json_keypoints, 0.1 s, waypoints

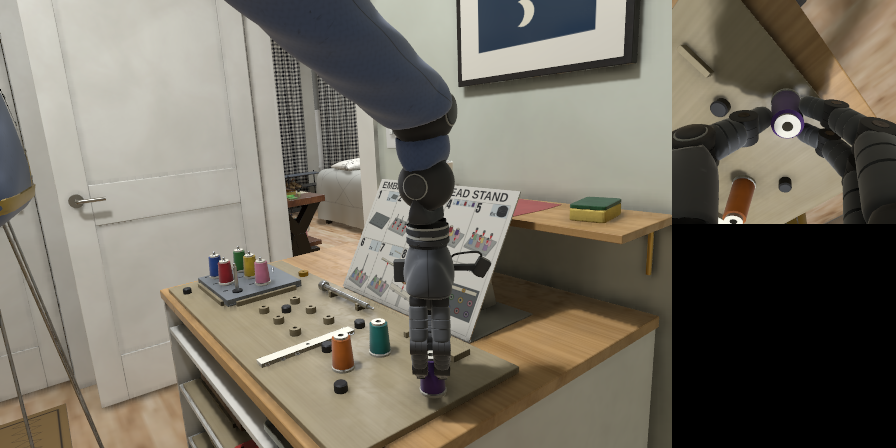R 721 -566 67, -1 0 -100, -60 -80 0, 25, tips 0 -23 176, 15 24 177, -15 24 178. Camera 344 -1099 422, 40 89 -21, 90 -42 -8
{"arm": {"points": [722.2, -566.8, 186.9, 734.9, -548.4, 66.9, 708.1, -584.0, 66.9], "thumb": [0.0, -23.1, 175.9], "index": [15.2, 24.0, 177.3], "middle": [-15.2, 24.0, 177.6]}}

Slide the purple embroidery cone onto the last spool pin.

{"arm": {"points": [720.1, -555.2, 224.5, 727.9, -543.7, 104.4, 710.1, -567.5, 104.6], "thumb": [0.0, -14.5, 173.1], "index": [15.2, 16.9, 175.3], "middle": [-15.2, 14.5, 175.2]}}
